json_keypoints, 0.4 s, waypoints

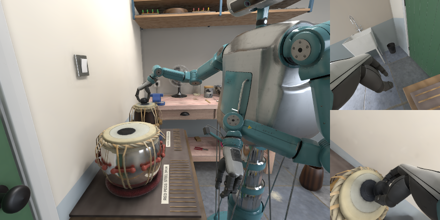R 517 -465 295, 1 0 -100, 98 -21 1, 42, tips 16 17 124, 20 74 125, 4 74 125. L 270 239 139, 34 0 -94, 0 -100 0, 11, tips 15 -29 125, 15 -65 126, 6 -44 74. Base. Camera 482 638 526, -10 -96 -27, -99 11 -3
{"right": {"points": [516.0, -465.3, 415.3, 486.5, -459.1, 295.2, 546.8, -471.8, 295.5], "thumb": [15.6, 17.2, 124.0], "index": [20.1, 74.1, 125.1], "middle": [4.2, 73.5, 124.9]}, "left": {"points": [228.4, 239.3, 252.1, 269.6, 223.9, 139.4, 269.6, 254.5, 139.4], "thumb": [14.7, -28.6, 124.8], "index": [15.4, -64.9, 125.6], "middle": [6.4, -43.7, 74.4]}, "base": [0.0, 0.0, 0.000]}

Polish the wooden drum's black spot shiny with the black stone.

{"right": {"points": [527.6, -435.0, 405.3, 504.3, -430.4, 285.4, 549.8, -440.0, 285.2], "thumb": [18.7, 59.1, 109.0], "index": [19.8, 47.9, 117.2], "middle": [4.2, 60.5, 120.9]}, "left": {"points": [229.7, 238.1, 252.2, 270.8, 223.0, 139.5, 270.8, 253.3, 139.5], "thumb": [14.9, -28.6, 124.9], "index": [15.3, -64.7, 125.6], "middle": [6.4, -43.8, 74.5]}, "base": [0.0, -0.2, 0.000]}
